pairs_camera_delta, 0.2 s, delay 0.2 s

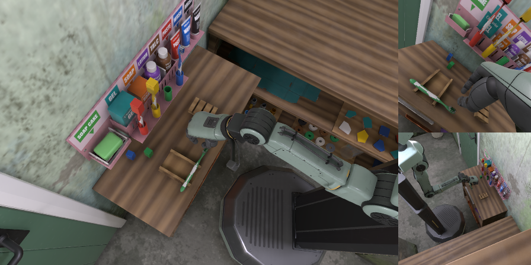R 3 30 860, -7 36 93, -90 -43 10, 2, tips 20 40 149, 21 72 151, 8 52 90, -13 49 80. Camera 1654, 7 -36 -93

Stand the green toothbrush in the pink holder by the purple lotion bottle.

position x=+2 y=+30 z=+17 rotation rx=-9.3 ry=+7.0 rz=+7.5 grip=+1 thumb thumb_x=+0 thumb_y=-1 thumb_z=+0 index index_x=+0 index_y=+0 index_z=-1 middle middle_x=+0 middle_y=+0 middle_z=+0 ring ring_x=+0 ring_y=+0 ring_z=+0
